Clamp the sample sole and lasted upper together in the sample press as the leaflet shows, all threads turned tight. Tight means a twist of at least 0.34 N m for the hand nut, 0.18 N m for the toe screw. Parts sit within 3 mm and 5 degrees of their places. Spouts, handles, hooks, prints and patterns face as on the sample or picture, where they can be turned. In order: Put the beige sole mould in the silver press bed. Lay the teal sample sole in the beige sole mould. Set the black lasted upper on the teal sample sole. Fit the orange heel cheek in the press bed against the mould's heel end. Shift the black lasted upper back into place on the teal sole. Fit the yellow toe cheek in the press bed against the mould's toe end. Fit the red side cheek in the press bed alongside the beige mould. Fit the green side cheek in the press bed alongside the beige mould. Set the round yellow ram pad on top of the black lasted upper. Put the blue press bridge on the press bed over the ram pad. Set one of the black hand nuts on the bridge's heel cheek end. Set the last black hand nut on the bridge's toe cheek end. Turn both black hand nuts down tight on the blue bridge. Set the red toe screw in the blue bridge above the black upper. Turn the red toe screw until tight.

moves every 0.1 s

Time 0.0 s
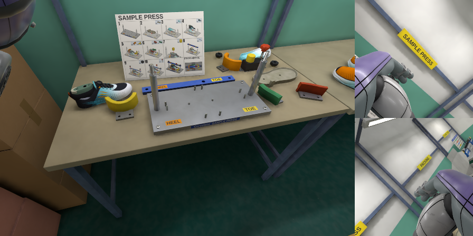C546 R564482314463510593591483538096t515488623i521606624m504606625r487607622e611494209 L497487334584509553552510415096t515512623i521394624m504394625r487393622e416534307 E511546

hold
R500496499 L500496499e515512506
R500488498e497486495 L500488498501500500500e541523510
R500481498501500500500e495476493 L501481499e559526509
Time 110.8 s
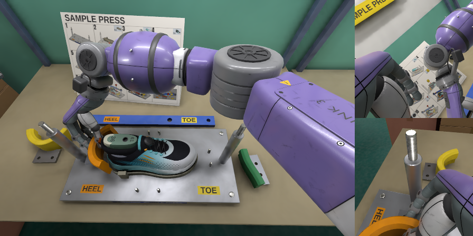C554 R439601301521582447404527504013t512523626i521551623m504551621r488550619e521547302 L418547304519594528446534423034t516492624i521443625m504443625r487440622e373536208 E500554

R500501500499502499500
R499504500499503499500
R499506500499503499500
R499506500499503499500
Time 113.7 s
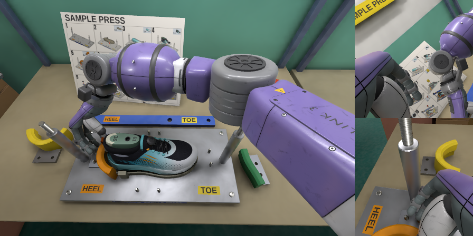C554 R439607300520581445405529508038t513509624i521562625m504562623r487564621e521550301 L418547304519594528446534423034t516492624i521443625m504443625r487440622e373536208 E500554

R497496504
R495492506
R493487508t499496500
R492482510t499498500i500501500m500501501
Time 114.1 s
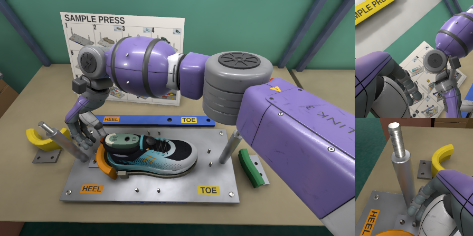C554 R437603303520581445405529508044t511503624i521562625m504562623r487564621e518549300 L418547304519594528446534423034t516492624i521443625m504443625r487440622e373536208 E500554

R491477512
R492471513i500501501m500501502
R492468514
R494473512
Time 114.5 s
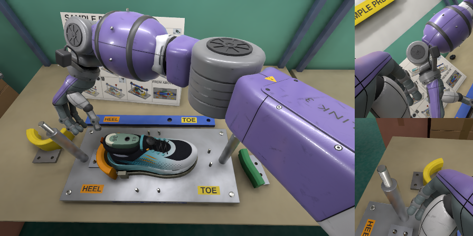C554 R434591309520581445405529508046t510503624i521563626m504563625r487564621e512543299 L418547304519594528446534423034t516492624i521443625m504443625r487440622e373536208 E500554

R496483507
R499492503
R500497501
hold
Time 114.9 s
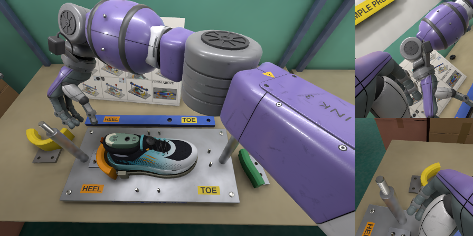C554 R433588310520581445405529508045t510503624i521563626m504563625r487564621e510540298 L418547304519594528446534423034t516492624i521443625m504443625r487440622e373536208 E500554

hold
R505499501501502502500t505505501i500509500m500509500r500509500e514497508
R511497501503504504500t505511501
R523493500505507506500t504514501
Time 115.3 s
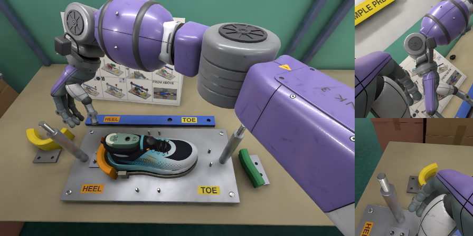C554 R436587310515583447404525512046t515510625i521571626m504571625r487572621e516539301 L418547304519594528446534423034t516492624i521443625m504443625r487440622e373536208 E500554

R531490498506510509500t501514500
R537488498507512511500t500507499i500497499m500499499
R540487497507512512500t500504500i500500499m500501500
R542486496508512512500t500502500i500501500m500501500e574493499
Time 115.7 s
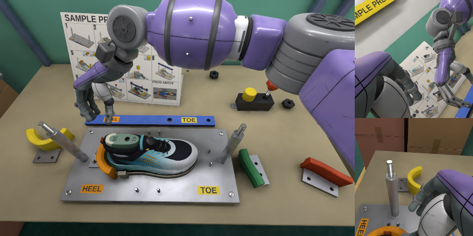C554 R450583310493589455405508530036t515520624i521571625m504572625r487573621e545538306 L418547304519594528446534423034t516492624i521443625m504443625r487440622e373536208 E500554

R543486496508512512500e571491492
R547485496509512511500 Le500503502
R549485496509512510500
R554485496510512509500
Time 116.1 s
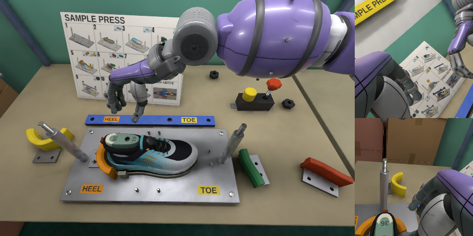C554 R469576309472591471412488547036t515521624i521572625m504573625r487573621e574534301 L418547304519594528446534423034t516492624i521443625m504443625r487440622e373537208 E500554

R554484496510512508500
R555484496509511505500
R556485497508510503500e553493456
R556486499507509501500e549491452
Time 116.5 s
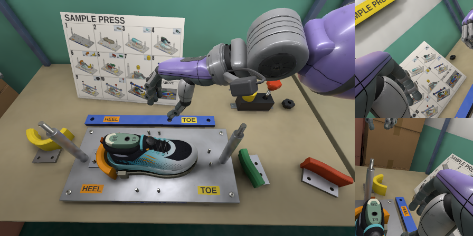C554 R491570309462592488422475557036t515521624i521572625m504573625r487573621e599533285 L418547304519594528446534423034t516492624i521443625m504443625r487440622e373537208 E500554

R556485500507509500500e543491449
R556485500506508498500e537492447
R555486500505507497500e530494447
R555485501504507496500e526493446
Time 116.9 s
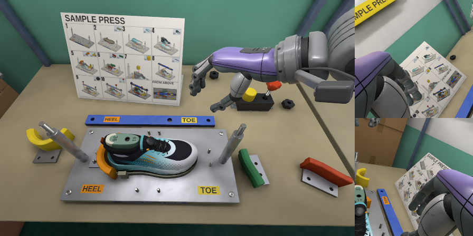C554 R514564309463593501428471563036t515521624i521572625m504573625r487573621e615530264 L418547304519594528446534423034t516492624i521443625m504443625r487440622e373537208 E500554

R555486501504508495500
R554485500504507495500
R554486499503507495500
R556485497504508496500
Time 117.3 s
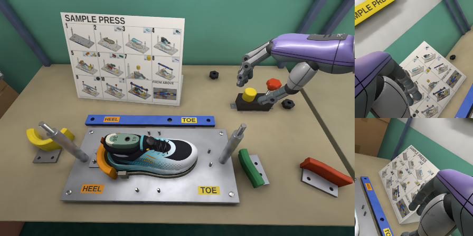C554 R536558310470595509434472569036t515521624i521572625m504573625r487573621e622529242 L418547304519594528446534423034t516492624i521443625m504443625r487440622e373537208 E500554

R556484496505508496500
R555484494505508496500e502504449
R555484492506508497500e497508452
R552486491506508497500
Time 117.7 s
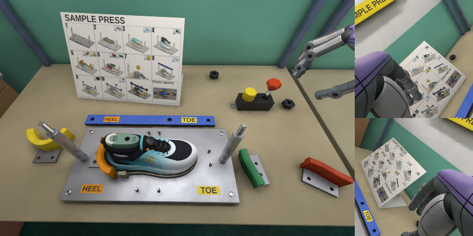C554 R559552307475595521441468574036t515521624i521572625m504573625r487573621e622530220 L418547304519594528446534423034t516492624i521443625m504443625r487440622e373537208 E500554

R548486491506508497500
R536489494504506498500
R525493496502504499500
R513497498501502499500
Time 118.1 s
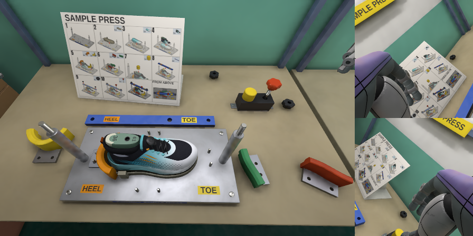C554 R573548305479594528446466577036t515521624i521572625m504573625r487573621e620532208 L418547304519594528446534423034t516492624i521443625m504443625r487440622e373537208 E500554

hold
hold
hold
L502501500500503500500t499488500i500484500m500485500r500487500
L504502500499506500500t499493500i500479500m500478500r500481500
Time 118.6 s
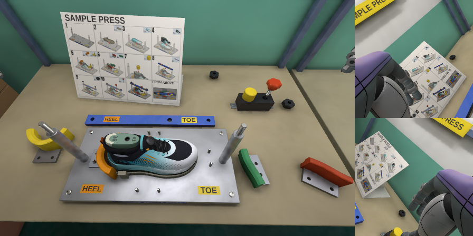C554 R573547305480594528446466577036t515521624i521572625m504573625r487573621e620533207 L418547304520594528445534423035t516490624i521439625m504440625r487437622e373537208 E500554

L508505500498511501500t499501500i500476500m500476500
L511507500498516501500t499512500i500480500m500481500r500484500
L514508499498519501500t500516500i500482500m500482500r500483500
L514507499498519501500i500489500r500485499
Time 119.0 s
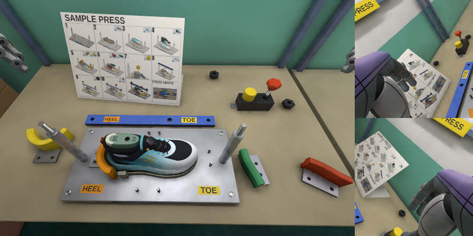C554 R573547305480594528446466577036t515521624i521572625m504573625r487573621e620533207 L423550304523595521431531435070t515496624i521410626m504411626r487413622e371535214 E500554

L515508499498520502500t500506500r500491499
L515508500498520502500
L515508500498520502500
L515508500498520502500
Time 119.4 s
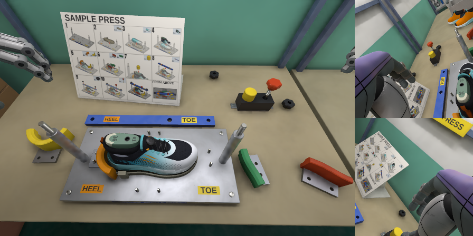C554 R573547305480594528446466577036t515521624i521572625m504573625r487573621e620533207 L429553303525596511414528457082t515502624i521405626m504405625r487405621e370532223 E500554

L514508499498520502500
L515508499499519502500
L515507499499520503500
L516508499499520503500
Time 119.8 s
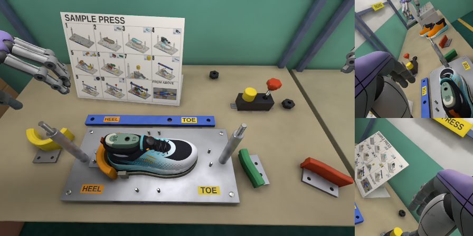C554 R573547305480594528446466577036t515521624i521572625m504573625r487573621e620533207 L435556303524597503405524482082t515502624i521405626m504405625r487405621e370529235 E500554

L516508500499520503500
L516508500499520502500
L515508499499520503500
L515508498500520503500e508491529
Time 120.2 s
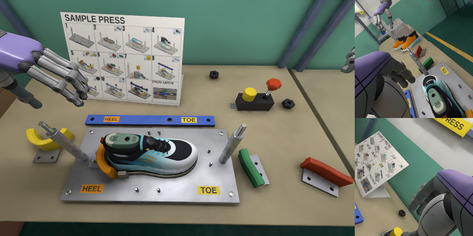C554 R573547305480594528446466577036t515521624i521572625m504573625r487573621e620533207 L441559302520598495403520509082t515502624i521405626m504405625r487405621e372526247 E500554

Re499502502 L515508499500520503500e509491529
L516508499500520503500e511491530
L516508499500520503500
L516506499501520502500
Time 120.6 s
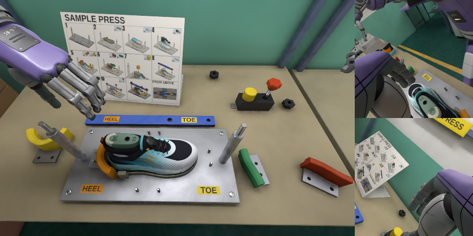C554 R573547305480594528446466577036t515521624i521572625m504573625r487573621e620533208 L447563301514599490408516537082t515502624i521405626m504405625r487405621e377523260 E500554

L515508499501519502500
L516508499501520502500
L516508498501520503500
L516508498501520503500e518494526
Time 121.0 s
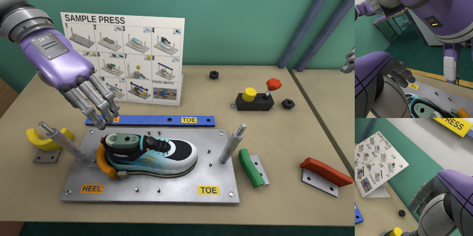C554 R573548305480594528446466577036t515521624i521572625m504573625r487573621e620533208 L453566301508599488422513561082t515502624i521405626m504405625r487405621e383522271 E500554

L515508498502520502500
L515507498502519502500
L516508498502519502500
L516508498502520502500
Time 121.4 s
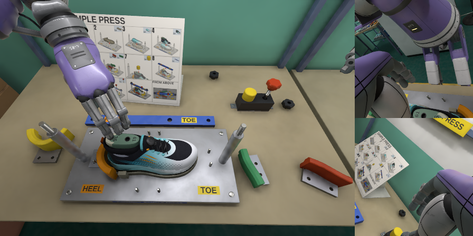C554 R573548305480594528446466577036t515521624i521572625m504573625r487573621e620533208 L459569300501599490441509581082t515502624i521405626m504405625r487405621e391521281 E500554

L516508498502520502500
L515508498502519502500e523498520
L515508498502520501500e524496519
L515508498502520501500
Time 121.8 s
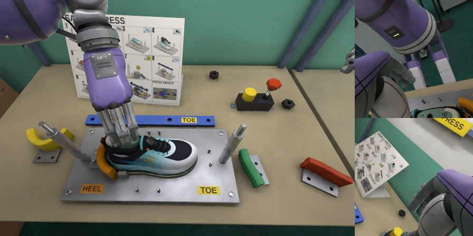C554 R573548305480594528446466577036t515521624i521572625m504573625r487573621e620533208 L465573299496600493467506594082t515502624i521405626m504405625r487405621e401520290 E500554

L515508498503520501500
L515509498503520501500
L515513498502519501500
L514517498502517501500
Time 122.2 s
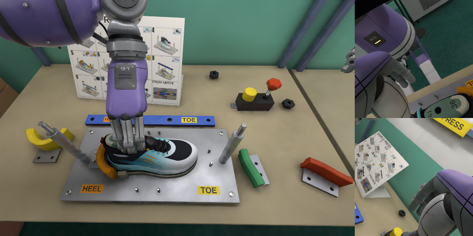C554 R573547305480594528446466577036t515521624i521572625m504573625r487573621e620533208 L472577299494600498494502600082t515502624i521405626m504405625r487405621e411521297 E500554

L508520498502511500500e515506508
L503519499501505500500
L500511500
hold
